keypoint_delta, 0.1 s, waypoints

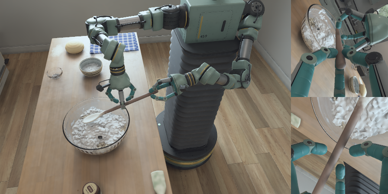R -94 757 684, 8 97 -24, -15 25 96, 41, tips 0 -32 133, 23 14 132, -22 15 132. L 34 720 714, -94 23 -26, -22 -97 -6, 9, tips 0 14 146, 10 -6 146, -10 -6 146. Camera 1891, 0 72 69, 100 0 0

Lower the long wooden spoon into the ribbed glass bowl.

R498480507500499495499501503t500501500i504502501m496501500 L501501499497484501502512502t500475484i469518473m531518473
